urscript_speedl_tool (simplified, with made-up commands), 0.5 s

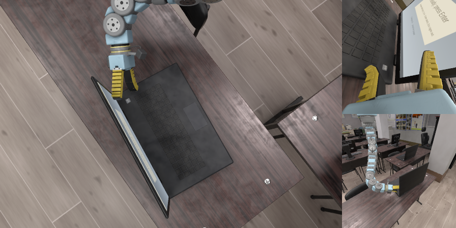R -138 1000 186, 9 36 -93, -33 -87 -37, 90. Base. Camera 1076, 1 99 12, 100 -1 0

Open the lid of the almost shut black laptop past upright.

speedl(in_tool([-0.029, 0.003, 0.014, 0.17, -0.05, 0.38]), a=5)
rq_move(0)
set_base([0.000, 0.000, 0.000])
